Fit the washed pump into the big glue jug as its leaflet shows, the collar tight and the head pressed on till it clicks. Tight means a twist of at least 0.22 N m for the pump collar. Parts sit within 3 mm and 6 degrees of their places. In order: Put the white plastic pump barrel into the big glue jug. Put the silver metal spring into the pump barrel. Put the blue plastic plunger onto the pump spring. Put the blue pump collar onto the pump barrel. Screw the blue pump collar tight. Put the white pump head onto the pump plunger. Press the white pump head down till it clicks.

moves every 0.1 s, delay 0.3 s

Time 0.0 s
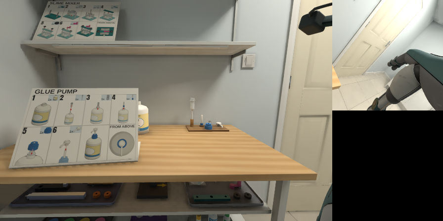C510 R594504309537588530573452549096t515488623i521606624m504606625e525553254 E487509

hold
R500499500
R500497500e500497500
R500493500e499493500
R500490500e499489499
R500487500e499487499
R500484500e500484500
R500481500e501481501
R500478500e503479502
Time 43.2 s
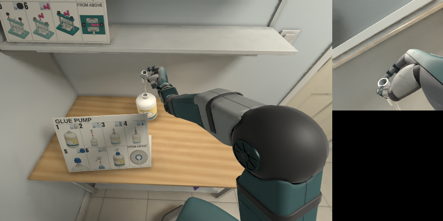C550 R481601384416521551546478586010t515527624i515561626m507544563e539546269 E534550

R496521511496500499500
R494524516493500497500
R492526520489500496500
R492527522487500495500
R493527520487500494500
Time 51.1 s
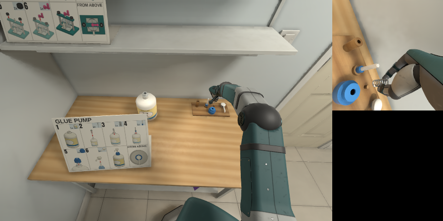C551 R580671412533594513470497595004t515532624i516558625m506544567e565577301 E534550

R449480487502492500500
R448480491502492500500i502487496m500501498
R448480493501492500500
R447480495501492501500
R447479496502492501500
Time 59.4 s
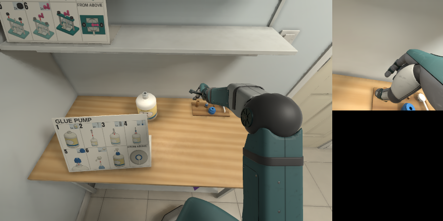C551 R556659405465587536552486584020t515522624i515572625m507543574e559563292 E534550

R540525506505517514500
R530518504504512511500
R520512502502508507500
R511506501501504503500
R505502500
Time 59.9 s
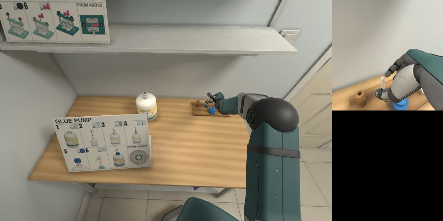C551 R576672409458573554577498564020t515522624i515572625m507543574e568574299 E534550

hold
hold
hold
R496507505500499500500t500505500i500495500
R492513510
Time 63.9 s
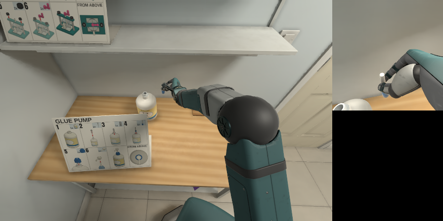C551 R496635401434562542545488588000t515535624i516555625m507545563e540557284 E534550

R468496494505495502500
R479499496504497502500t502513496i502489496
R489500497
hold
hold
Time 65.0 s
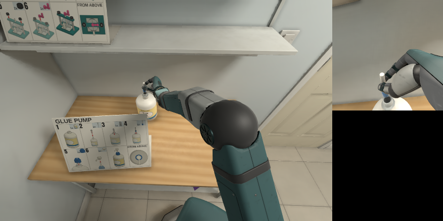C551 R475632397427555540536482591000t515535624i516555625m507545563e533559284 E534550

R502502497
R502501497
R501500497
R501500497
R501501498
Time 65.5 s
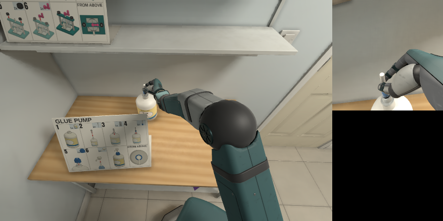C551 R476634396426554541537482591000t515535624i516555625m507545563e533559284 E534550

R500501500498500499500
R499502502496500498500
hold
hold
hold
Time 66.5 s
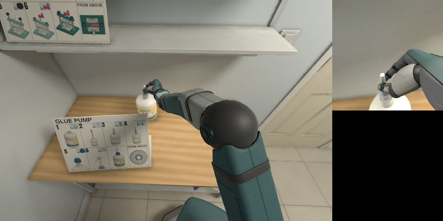C551 R476635396427557538537485592000t515535624i516555625m507545563e533559284 E534550

R498503506491500496500
R499505505493500497500
R500508503496500498500t503512496
R500510501
R500509500
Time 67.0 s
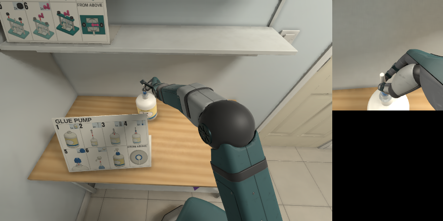C551 R474637399432569526536500593000t515535624i516555625m507545563e532561286 E534550

R500507500
hold
hold
hold
R501500499t501506498i501494498
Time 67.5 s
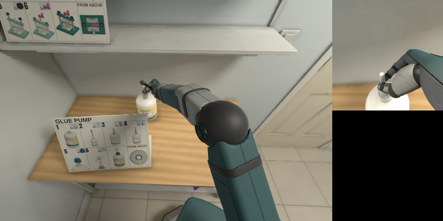C551 R474641399433569525536500593000t516535624i516555625m507545563e531563287 E534550

R501499499t499500500i500499500
R502498499t500498500i500502500
R503497499t500496500i499504500
R507493498500501500500t500490500i499513500m500500502
R513490496500502500500t500477500i499525499m500497504
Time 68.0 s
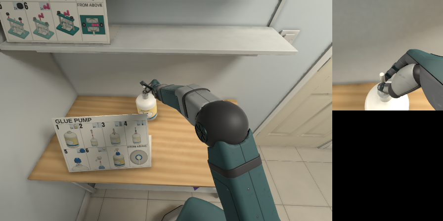C551 R475641399433569526536500593001t516534624i516556626m507545563e532562287 E534550

R526491494500503500500t499473500i499529500m500499507
R537496494500505500500t500481500
R545507496499507500500i500510500m499500506
R549518498499507500500t500497500m499500505
R551523500500507499500
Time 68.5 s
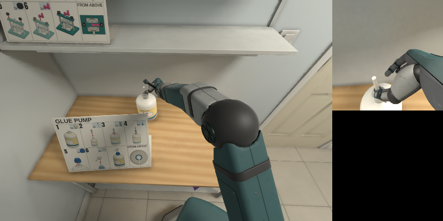C551 R486637397434569529541500591042t515507625i515586626m507543569e536557283 E534550

R551524500500508499500
R551524500500508500500
R551523500500508500500
R552523500500508499500
R552523500500508499500
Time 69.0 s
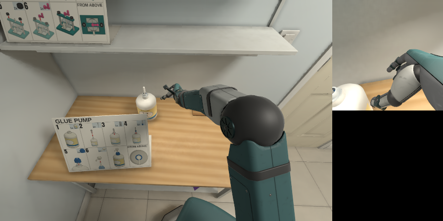C551 R509647396438570537552501586047t515504625i515589626m506543574e545557285 E534550

R552523500500509500500
R552523500500509500500
R552524499500508499500
R552523499500508499500
R552523500500509500500
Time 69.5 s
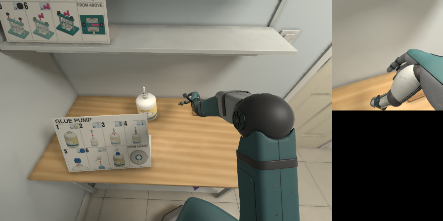C551 R537659397445570546564500576047t515504625i515589626m506543574e554561290 E534550

R552523500500509500500
R552523499499508500500
R551522499500508499500
R548521500500508499500
R543519500500507500500
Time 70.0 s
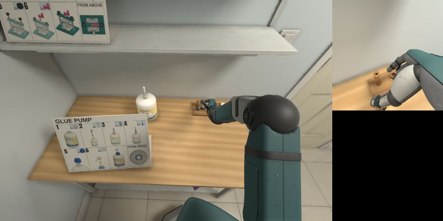C551 R564672397453570554576500566047t515504625i515589626m506543574e564568296 E534550

R533514500500505500500
R522509499500503500500
R512504499500502500500
hold
hold
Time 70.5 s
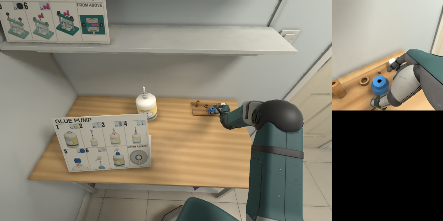C551 R585682397460571558583500556047t515504625i515589626m506543574e573575299 E534550

hold
hold
R497506505500499500500t500504500i500496500
R493513511500498500500
R492515512t500504500i500496500
R493512510500498500500t500504500i500496500
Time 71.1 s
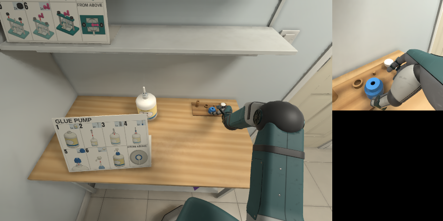C550 R586684398460571559583500556046t515505625i515588626m506543574e573577300 E534550

R495508506i500496500
R497504504t500503500i500496500
R499502502t500503500i500495500
Rt500503500i500495500
R500500500t500503500i500495500
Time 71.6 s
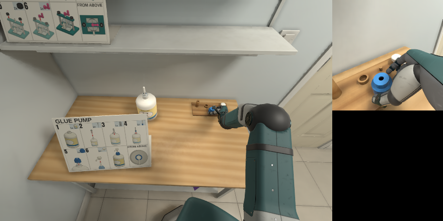C551 R583689402459571558582500558037t515510625i515581626m506543574e572583303 E534550

Rt500504500i500495500
Rt500504500i500495500
Rt500504500i500494500
Rt500501500i500498500
Rt500506499i500493498m500500499
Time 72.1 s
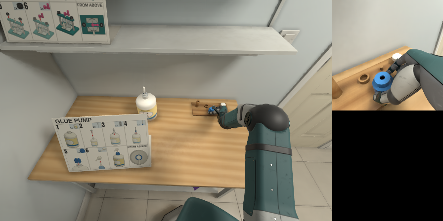C551 R583690403459571558582500558029t515515625i515574626m506543574e572583303 E534550

R500499500t501513498i501488497m501500497
R500492500t501517497i502484496
R499483500m500500497
R491473499500498500500t501517497i502484497m500500497
R480468499500497500500m500500497
R467469499500495500500m500500497
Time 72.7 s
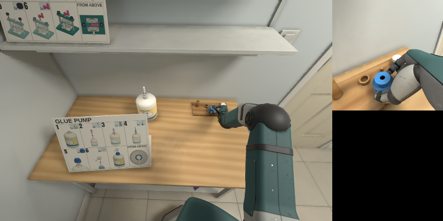C551 R583686403459571558582500558026t515517624i515572625m507543571e572580302 E534550

R456473499500493500500
R451474500500492500500m500500497
R450475500500492500500
R450475499500492500500m500500497
R450475499500492500500
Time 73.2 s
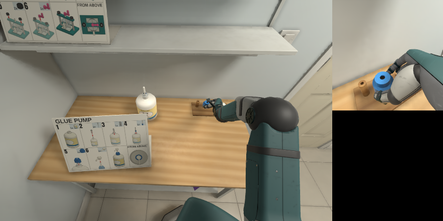C551 R562669402453571553574500567026t515517624i515573625m506543566e563569296 E534550

R450475499500492500500
R450475499500492500500m500501499
R450474499500492500500
R450475499499492500500
R450475499500492500500
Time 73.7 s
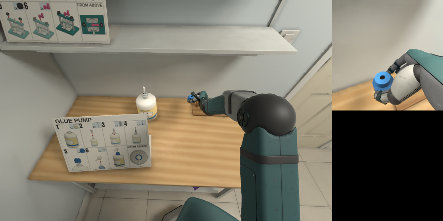C551 R538657401446571546565500576026t515517624i515573625m506543564e553561290 E534550

R450475499500492500500
R449475499500492501500
R449474499500492501500
R450474499500492500500
R451475498500492500500
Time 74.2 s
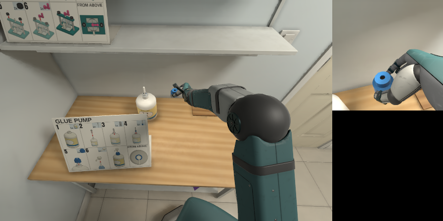C551 R509642400439571536551500586026t515517624i515573625m506544563e545557285 E534550

R454477498500493500500
R460480499500494500500
R470485499500496501500
R480490499500497501500
R490495499
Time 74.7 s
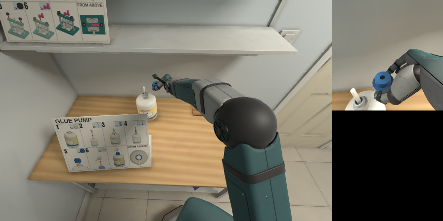C551 R488631400436571529541500591026t515517624i515573625m506544563e538556283 E534550

hold
hold
R500500500
hold
hold
R494500499500499500500
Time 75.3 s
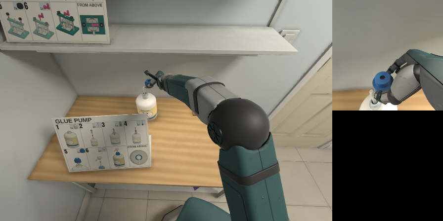C551 R482628400435571527539500592026t515517624i515573625m506544563e536557283 E534550

R488501499500498500500
R483504499500497500500
R481507499501497500500
R487512499
R495516500500499500500
R500516500
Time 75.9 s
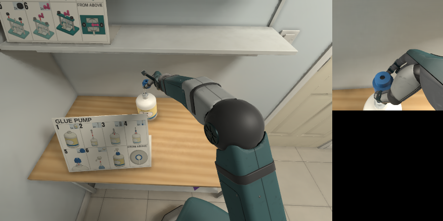C551 R476629399434571525536500593026t515517624i515573625m506544563e533559284 E534550

R500513500
R500508499
R500505499
R501503500
R501503500
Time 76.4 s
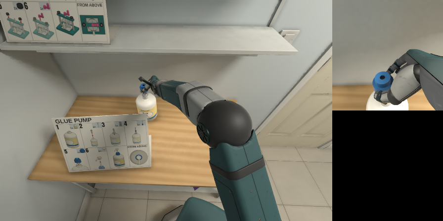C551 R474637399434571525535500594026t515517624i515573625m506544563e532562286 E534550

R500503500
R500503500
R500502500
hold
hold
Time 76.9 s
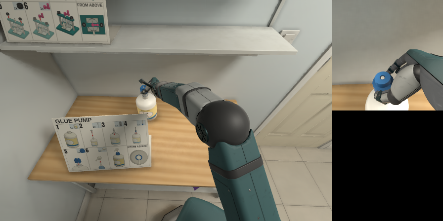C551 R474639399434571525535500594026t515517624i515573625m506544563e531562287 E534550

hold
R501504500
R501508500
R501511500
R500511500
R500510500
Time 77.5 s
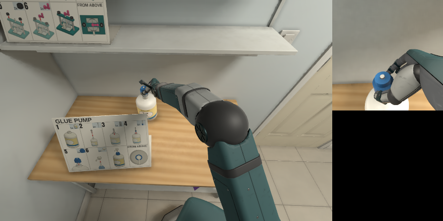C551 R474641399434571525535500594026t515517624i515573625m506544563e531563287 E534550

R500507500
R501505500
R501504500
R500503500
R500503500
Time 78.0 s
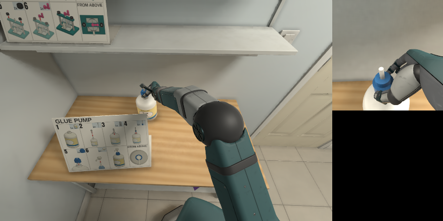C551 R474646399434571525535500594026t515517624i515573625m506544563e531565289 E534550

R500503499
R501503500
hold
hold
Rt501512498i501487497m500501500
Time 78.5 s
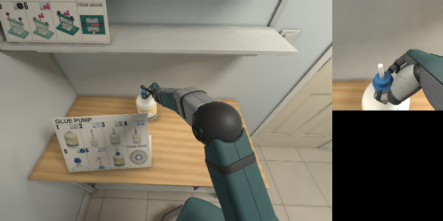C551 R474647399434571525535500594026t515517624i515573626m506544563e530566289 E534550

R501500499500500500500t500504500i500496500m500501500
Rt500499500i500501500m500499500
R502498499t500497500i500503500m500499500
R506494498500500499500t500495500i500505500
R509489497500499497500t499485500i500517499m500499505
R506486498500495491500t500488500i500514500m500499507
R501486500500489484500t500493500i500509500m500499507
R497486502499484478500i500501500m500501506
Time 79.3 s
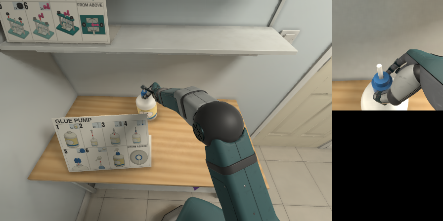C551 R476646398435571525535499594033t516513624i515578626m506544563e532564288 E534550

R496487503499481476500t500501500m500501504
R496489503499482479500m500501503
R496491502499484482500
R497493501500488487500
R497495501500492492500
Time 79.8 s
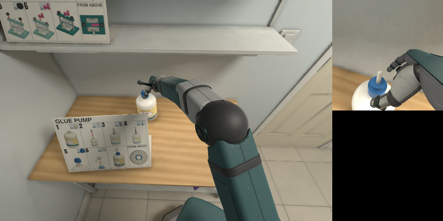C551 R477639399461592509505492600047t515504624i515589626m506544573e531565288 E534550

R498498500500496496500
hold
R500500500
hold
hold
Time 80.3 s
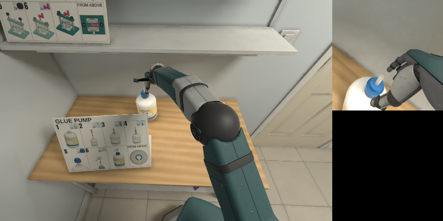C551 R476637399474596504490493599047t515504624i515589626m506544574e530567290 E534550

Rt500498500i501503500m500500504
Rt500493500i502508500m499501520
Rt500488500i504511500m498522542
Rt500486499i505513499m498555545
Rm499554530
Ri502505499m500541510
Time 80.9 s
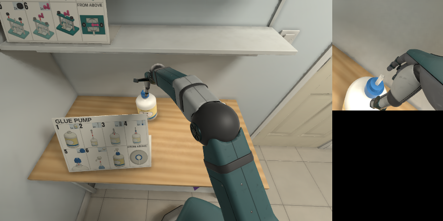C551 R476637399473596504490493599059t515497625i517597626m505546596e530567290 E534550

Rm500519500
hold
hold
R497507500500495496500t500510501i500495501m500494500
R493513500501490492500t500516501i500488501m500488500
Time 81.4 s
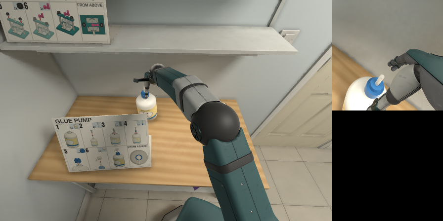C551 R476637399473596504490493599096t515488623i521605624m504605626e530567290 E534550

R491515501503484487500t500515501i500488501m500488500
R492512500505479484500t500512500i500492499m500488500
R493511498507476481500t500511500i500492499m500488500
R494510497510474481500t500506500i500490500m500488500
R496509497512474482500t500505500i500490500m500495500
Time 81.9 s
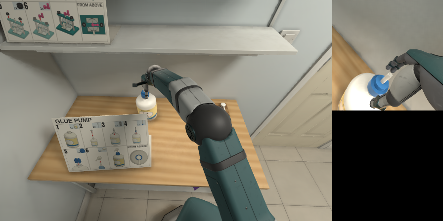C551 R474643399491599505467493594072t516505625i521592626m504593625e527572292 E534550

R498507497512476483500i500496500m500495500
R499504497511481487500t499500500i500501500m500499500
R499503498511485490500t500505500i500498500m500497500
R499502498509489493500t500499500i501500500m500499500
R500501499506493495500t500505500i500495500m500498500
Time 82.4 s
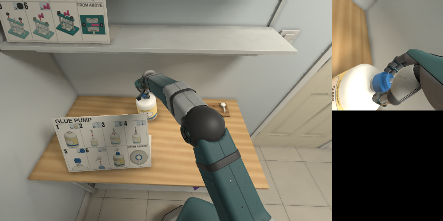C551 R473647399516595526428493569054t515512625i521582626m504581625e525572292 E534550

R500500499503496497500t500499500i500499500m500499500
hold
hold
hold
R500500500499501501500t500505500i500495500m500495500
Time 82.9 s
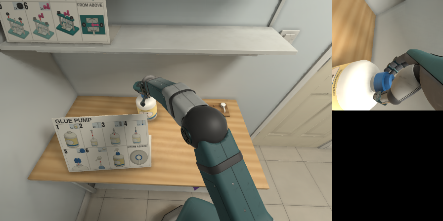C551 R473647399520590538419493559051t515514625i521580626m504580625e525570290 E534550

R500500500498502502500
R500500501496505503500i500495500m500495500
R501499502494508505500t500499500i500494500m500495500
R501499503490514509500i500494500m500495500
R502499503487520514500t501503499i500498499m500499499
R504499503485528520500t501511499i500496499m500499499
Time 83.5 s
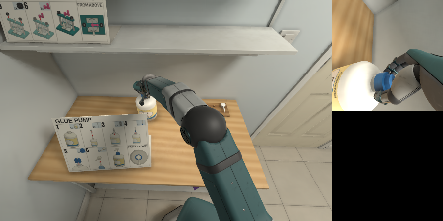C551 R472648399517594529426493567043t515516625i521574626m504574626e525572291 E534550

R505499503485535525500t501516498i500493498m500498499
R506500502488537529500t501516498i499491498m500496499
R506500501492537531500i499489498m500494499
R507501500497535534500t502515497
R507502499501532536500
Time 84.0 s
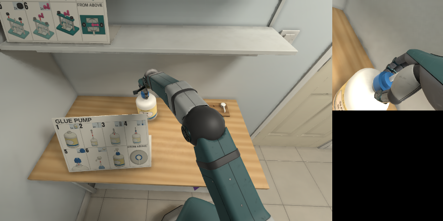C551 R473648399481598504479492597040t514518624i521573625m504574625e527573293 E534550

R506503497504527536500
R505503497506520532500
R504502497505511520500
hold
hold
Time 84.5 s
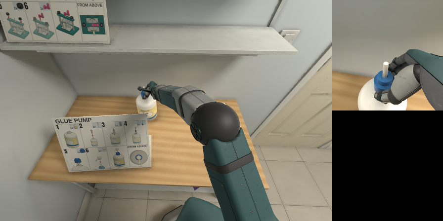C551 R474648399436573525530493595040t514518624i521573626m504573625e530566289 E534550

R501500499500500500500
hold
R500499500t501512498i499491498m500497499
R500499500499499498500t500504500i500497500m500499500
R500498500499497495500t500499500i500501500m500501500
R499497501497493488500t500497500i500503500m500503500
R497496502495488480500t500495500i500505500m500505500
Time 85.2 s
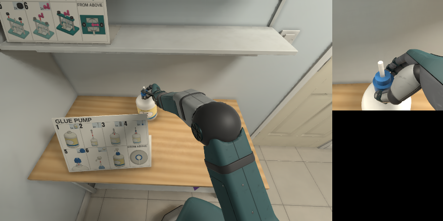C551 R474648399433568529533493594041t515517624i521574626m504573625e530566290 E534550

R495496502495480470500i500507499m500506500
R494497502497472464500t500498500i500504500
R494498501501467464500t500501500
R494498500505464466500
R494499498510463469500i500499500
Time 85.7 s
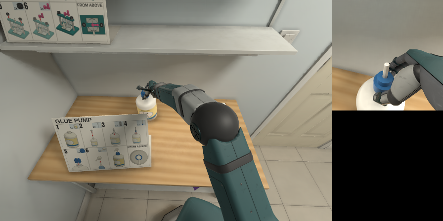C551 R473648399458590511507492599052t515512624i521580626m504579625e529570291 E534550

R495500497514462471500
R496501495519463473500
R497501494522466477500
R498500496515479486500
hold
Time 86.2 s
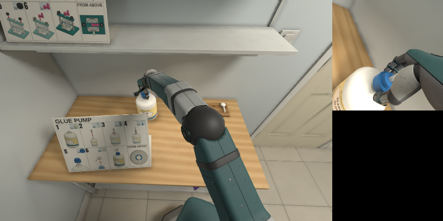C551 R473648399510598517438492578052t515513624i521580626m504580625e525573292 E534550

R500501500501499499500
hold
hold
R500500500499501501500t500505500i500494500m500496501
R500500501497503502500
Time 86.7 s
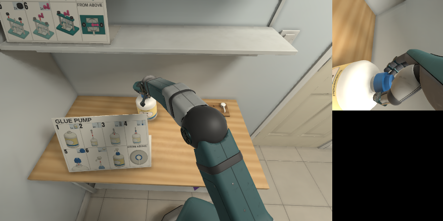C551 R472648399520590538419493558052t515513624i521580626m504580625e525570290 E534550

R501499501495505503500t500505500i500494500m500495500
R501499501494508505500t500499500i500494500m500494500
R501499502491514509500i500498500m500494500
R502499503487520514500m500498500
R504499504485528520500t501507499i499495499
